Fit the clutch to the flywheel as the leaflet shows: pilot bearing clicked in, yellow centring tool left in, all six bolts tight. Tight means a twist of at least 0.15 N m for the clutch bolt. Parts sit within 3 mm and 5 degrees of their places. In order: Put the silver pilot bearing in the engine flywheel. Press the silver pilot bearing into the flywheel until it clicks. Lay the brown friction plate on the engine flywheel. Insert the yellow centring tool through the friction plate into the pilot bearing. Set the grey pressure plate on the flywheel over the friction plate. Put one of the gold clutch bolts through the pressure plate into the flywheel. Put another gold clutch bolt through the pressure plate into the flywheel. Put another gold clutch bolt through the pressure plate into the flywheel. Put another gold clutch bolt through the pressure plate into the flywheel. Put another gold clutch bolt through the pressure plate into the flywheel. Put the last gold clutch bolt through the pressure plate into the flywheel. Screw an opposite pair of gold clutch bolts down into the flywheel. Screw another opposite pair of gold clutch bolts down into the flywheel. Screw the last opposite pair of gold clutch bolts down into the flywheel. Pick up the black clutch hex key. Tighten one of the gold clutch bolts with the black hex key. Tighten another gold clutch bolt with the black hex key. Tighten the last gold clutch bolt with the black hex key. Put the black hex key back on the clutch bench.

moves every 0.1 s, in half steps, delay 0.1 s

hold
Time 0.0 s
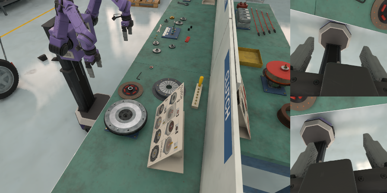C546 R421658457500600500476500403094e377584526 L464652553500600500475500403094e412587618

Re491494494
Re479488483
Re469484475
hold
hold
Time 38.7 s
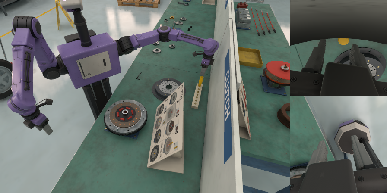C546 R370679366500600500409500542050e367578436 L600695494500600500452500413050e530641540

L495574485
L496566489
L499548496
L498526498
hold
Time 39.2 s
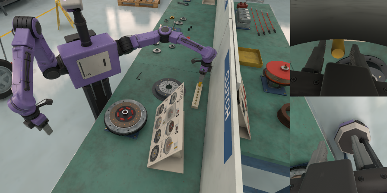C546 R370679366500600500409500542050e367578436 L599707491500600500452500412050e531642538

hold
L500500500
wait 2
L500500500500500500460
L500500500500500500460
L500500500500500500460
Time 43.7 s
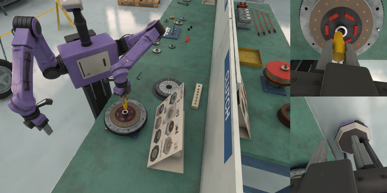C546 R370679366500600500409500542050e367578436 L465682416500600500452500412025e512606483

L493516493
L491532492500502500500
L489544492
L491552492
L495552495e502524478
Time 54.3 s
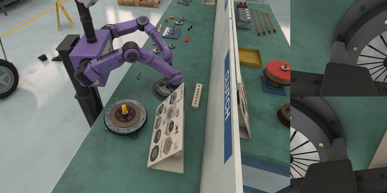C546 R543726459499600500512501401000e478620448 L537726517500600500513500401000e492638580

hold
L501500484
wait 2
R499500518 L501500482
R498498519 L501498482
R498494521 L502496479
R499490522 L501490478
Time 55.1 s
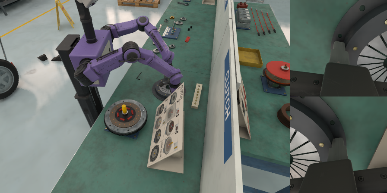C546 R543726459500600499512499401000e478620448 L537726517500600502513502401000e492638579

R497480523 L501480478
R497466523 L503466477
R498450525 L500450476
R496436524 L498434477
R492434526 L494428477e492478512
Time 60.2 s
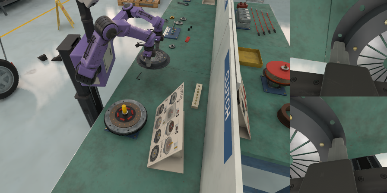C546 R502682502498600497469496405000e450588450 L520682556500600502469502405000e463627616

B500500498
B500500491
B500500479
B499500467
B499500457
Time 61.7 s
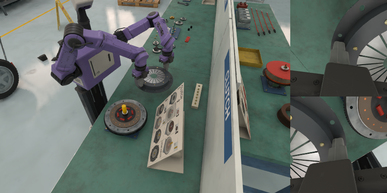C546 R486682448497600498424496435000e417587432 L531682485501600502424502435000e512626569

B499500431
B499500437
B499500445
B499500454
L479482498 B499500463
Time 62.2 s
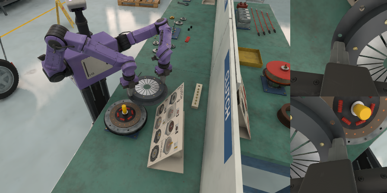C546 R471682429496600499411496455000e400587430 L523682454502600502411502455000e525626540

B500500474
R517480514 B500500485
R517480513 L481482501
hold
hold
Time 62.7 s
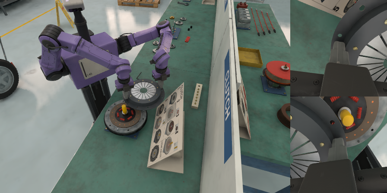C546 R466682425496600499408496461000e393588430 L520682446502600502408502461000e528626529

hold
hold
hold
R507480506 L471482492
R500480500 L465482485
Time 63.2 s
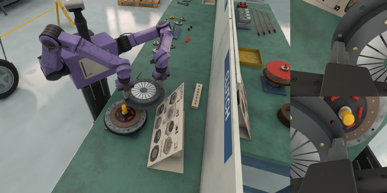C546 R466682425496600499408496461000e394588430 L520682447502600502408502461000e528626530

R484480489 L449482475
R469480478 L433480464
R453480468 L418480453
R443480460 L407480448e488474440
R438480457 L402480444e486474433
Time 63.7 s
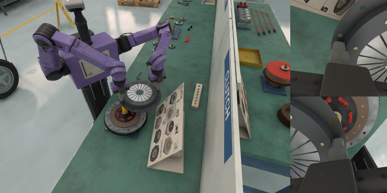C546 R459682420496600499408496461000e389586428 L512682441502600502408502461000e527623524

R438480457 L402482444494502507500e483476430
R440482457503502490500 L402482444e479476429
R443484460 L405486447e477478431
R450492465 L412492451e479486438
R462502474 L422504461
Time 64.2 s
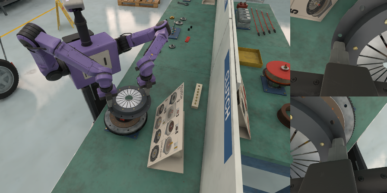C546 R443682408497600499408497462000e376583424 L497682430502600502408503462000e524618509

R477520485 L439520472
R493534494 L455534483
R507546504e510516474 L467546490
R514550508 L476552495
R498492506500500500500 L498494506500500500510
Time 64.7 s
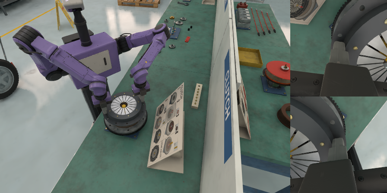C546 R437692404496600499408496462000e374584420 L490692425503600501408503462000e522619500

L498468506500500500505
L496456505
hold
R501500498
hold
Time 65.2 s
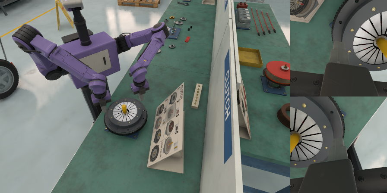C546 R436689405497600499408496461000e374584420 L489689426503600501408503462000e521618500

R500512494503500497500 L505508497502500501500
R493522494506500493500 L506514500504500501500
R490544491509500490500 L508532500506500502500e507524490
R492562485512500489500 L513552498505500504500
R497572489 L513564498
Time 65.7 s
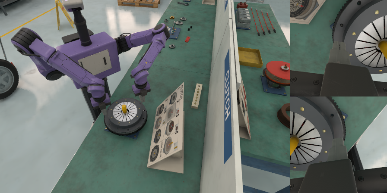C546 R436694403500600503408501461000e373585417 L491693426502600503408503462000e522620499

R502568494506500493500 L511566499501500502500
R501554502 L503554503
R501538504 L499538504499500502500
R503520505 L495522503
R508510502 L492510498
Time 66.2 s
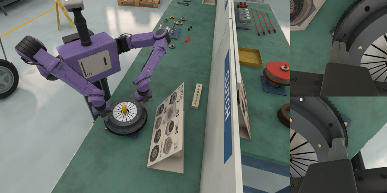C546 R436706402503600506408506461000e377590410 L492704426500600505408502462000e523626497

R513502504 L489504495
R515500506 L485500494e497504489
R515498506 L485498496
R513498506 L485498496
R515498506
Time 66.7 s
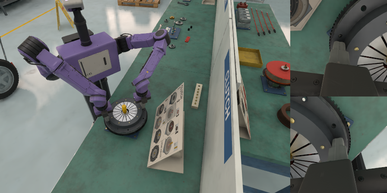C546 R438707403503600506408505461000e380591410 L491705425501600505408503462000e523626496

hold
hold
L485498496
R517498507
R517496507 L483496495
R517494507 L483492495
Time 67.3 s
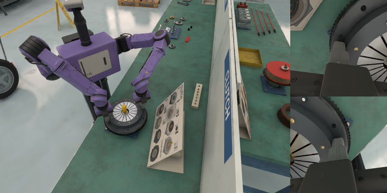C546 R438707403501600505408503461000e381591411 L491705425502600506408504462000e522626495

R517490507502500494500 L482490497498498506500
R517488507 L480488496
R517488507502498492500 L478488498496496507500
R515488506502496492500 L477490500496496507500
R515490506500496492500 L477492501496494507500
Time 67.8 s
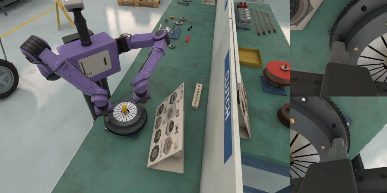C546 R438707403500600505408502461000e381591412 L491705425503600506408505462000e522625495

R515492506 L475496501493496508500
R515494506496498493500 L477500501
R517496507496500493500 L477506501491498510500
R517498507495500494500 L477510501
R517500507 L477514501493498510500
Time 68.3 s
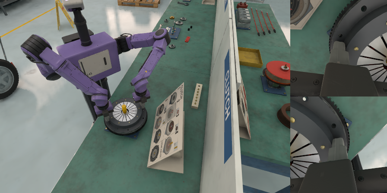C546 R437707403499600503409500459000e382590413 L490705425503600503409504460000e523625496

R517502507498500493500 L479516502
L479518502495500509500
hold
hold
hold
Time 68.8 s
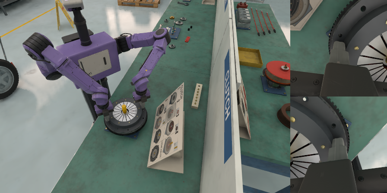C546 R437707403499600500409499460000e384590415 L490705425502600499409502460000e524626498

L477516502
R517500507 L477514500502498509500
R517496507504498493500 L477508500502498507500
R517494507507498492500 L477502500504498507500
R515490506509500490500 L477496500505500506500e496502491
R515486506509500490500 L477488500505500506500e496500491
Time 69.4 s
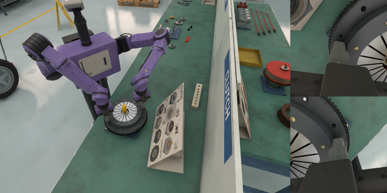C546 R437707403499600501409499459000e383590414 L490705425502600501409503459000e523625497

R514484508509500490500 L477484502505498506500
R516478509 L478474498
R514478508
hold
L478482498
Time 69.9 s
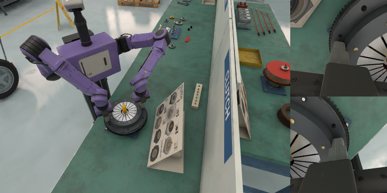C546 R437707402499600505409501459000e381590412 L490705426503600506409505459000e522625495

hold
hold
hold
R514484510 L480486498
R514486510500500492500 L480490498
R516488511 L480494496493500508500
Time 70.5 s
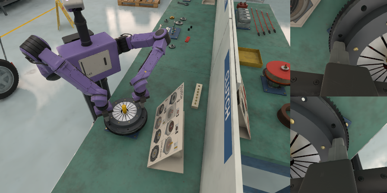C546 R437707402499600505409501459000e381590412 L490705426503600506409505459000e522625495

R516492509498500493500 L480496496493500510500
R514492508 L480498498491500510500
R514494508498500493500 L478498498493498510500
R514494508498500493500 L478498498493498510500
L478494498
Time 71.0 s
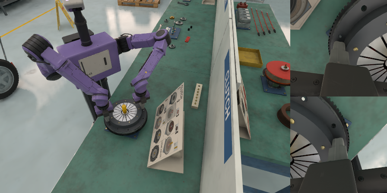C546 R437708403498600502409499459000e383590413 L490708426502600503409503460000e523626496

R514494508 L478492498
R514494508500500492500 L478494498
hold
hold
R510494507 L482494499
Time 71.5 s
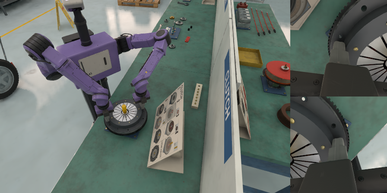C546 R437708403498600501409499459000e384590414 L490708426502600502409502459000e523627497

R507492506 L485492500
R501486504 L491484504
R494476500e466492494 L496474505
R490458499e455486497 L502458507
R486446498 L504444507
R488444497 L507442504e503484524
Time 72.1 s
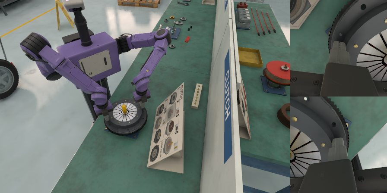C546 R437705403501600501409501459000e380589414 L490705426499600501409499459000e524626499

R495446496 L508444502499500502500
R499456498 L508456500
R498468499 L504468501
R498482501 L499482502
R498490499 L498490499
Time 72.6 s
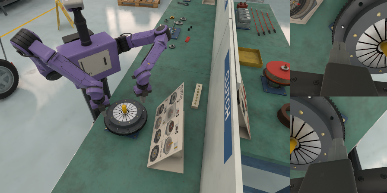C546 R435695402502600501409502459000e372585416 L491695427498600500409498459000e524623503

hold
hold
hold
hold
R486496492 L512492508500490500521
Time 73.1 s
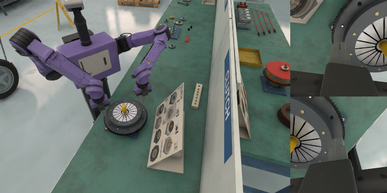C546 R435693402502600501409502459000e371585416 L491693427498600500409498459000e524622503

R470492481 L529482515500476500500
R442486462 L559464528500454500500e509488555
R420478447 L582450539500436500500e508486571
R398474435499500502500 L601440546501422498500e507484583
R392472429 L609436548501416498500e504484580
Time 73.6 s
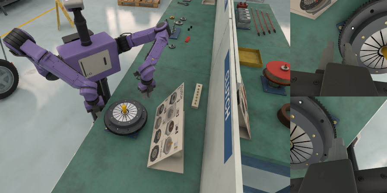C546 R427691396502600502409502459000e363584416 L499689431498600499420498440021e525620510

R395474432 L605442545501418498500e501488569
R404476436e406516500 L597452539502424501500
R411476443e372558467 L592460533502430499500
R416478444e339612436 L589468530502434499500
R417480442497500503500e329660423 L586472525502434499500
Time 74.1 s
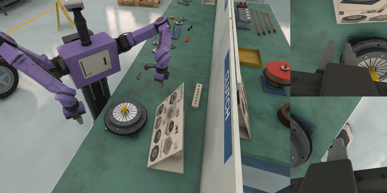C546 R407686382501600502409502459000e341588414 L520677440499600499465498406021e525618525

R410480436497500503500e346690436 L591478523501430498500
R406478431e375698457 L603486518501422498500
R410478436e411676478 L616496515501416498500
R427482450e446628493 L624504509502412501500
R451490467e473576498 L627512502502410501500
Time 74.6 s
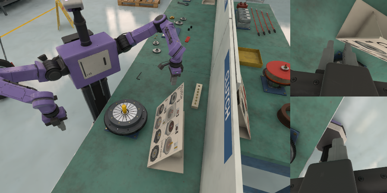C546 R389681370501600501409502459000e311625401 L540673445499600499518499402021e524617528

R474494482e490536499 L628520496501410498500
L628526491501410498500
L628528490501410498500
L618538489501416498500
L601556488501428498500
